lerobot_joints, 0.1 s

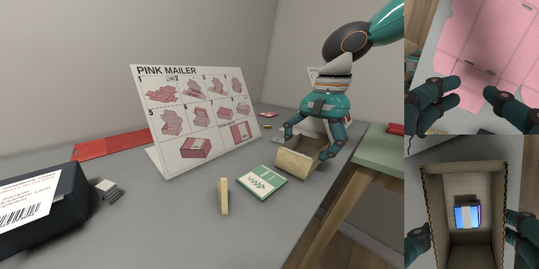R joints 97 133 -122 133 -97 57 25, 189 -492 862, 1 -1 -100, -99 15 -1, 69, tips 0 -47 145, 12 39 147, -12 39 147. L joints 85 90 -68 128 -81 84 71, 364 288 973, 0 0 -100, 97 23 0, 25, tips 0 22 145, 12 -20 146, -12 -21 147. Torso joints 467. Base. Head -46 25. Camera 172 -66 1049, 63 -65 -42, -72 -70 0
{"right_j1.pos": 97.4, "right_j2.pos": 133.3, "right_j3.pos": -122.2, "right_j4.pos": 132.6, "right_j5.pos": -97.2, "right_j6.pos": 56.6, "right_j7.pos": 25.5, "right_grip.pos": 55, "right_thumb_x.pos": 0.0, "right_thumb_y.pos": -46.8, "right_thumb_z.pos": 145.4, "right_index_x.pos": 11.5, "right_index_y.pos": 39.3, "right_index_z.pos": 146.7, "right_middle_x.pos": -11.5, "right_middle_y.pos": 39.2, "right_middle_z.pos": 146.6, "left_j1.pos": 84.6, "left_j2.pos": 89.7, "left_j3.pos": -67.5, "left_j4.pos": 127.8, "left_j5.pos": -81.3, "left_j6.pos": 83.8, "left_j7.pos": 71.0, "left_grip.pos": 20, "left_thumb_x.pos": 0.0, "left_thumb_y.pos": 21.8, "left_thumb_z.pos": 145.3, "left_index_x.pos": 11.5, "left_index_y.pos": -20.4, "left_index_z.pos": 146.2, "left_middle_x.pos": -11.5, "left_middle_y.pos": -20.7, "left_middle_z.pos": 146.6, "t1.pos": 467.0, "forward.pos": 0.0, "left.pos": 0.0, "turn_left.pos": 0.0, "pan.pos": -45.8, "tilt.pos": 25.1}

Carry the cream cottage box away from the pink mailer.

{"right_j1.pos": 94.5, "right_j2.pos": 131.6, "right_j3.pos": -121.6, "right_j4.pos": 132.3, "right_j5.pos": -97.8, "right_j6.pos": 53.7, "right_j7.pos": 26.5, "right_grip.pos": 43, "right_thumb_x.pos": 0.0, "right_thumb_y.pos": -34.6, "right_thumb_z.pos": 144.5, "right_index_x.pos": 11.5, "right_index_y.pos": 29.3, "right_index_z.pos": 145.7, "right_middle_x.pos": -11.5, "right_middle_y.pos": 29.3, "right_middle_z.pos": 145.6, "left_j1.pos": 84.6, "left_j2.pos": 89.6, "left_j3.pos": -67.5, "left_j4.pos": 127.7, "left_j5.pos": -81.3, "left_j6.pos": 83.8, "left_j7.pos": 71.0, "left_grip.pos": 20, "left_thumb_x.pos": 0.0, "left_thumb_y.pos": 22.1, "left_thumb_z.pos": 146.0, "left_index_x.pos": 11.5, "left_index_y.pos": -20.3, "left_index_z.pos": 146.1, "left_middle_x.pos": -11.5, "left_middle_y.pos": -21.1, "left_middle_z.pos": 146.7, "t1.pos": 467.0, "forward.pos": -0.1, "left.pos": -0.1, "turn_left.pos": 0.0, "pan.pos": -45.7, "tilt.pos": 25.1}
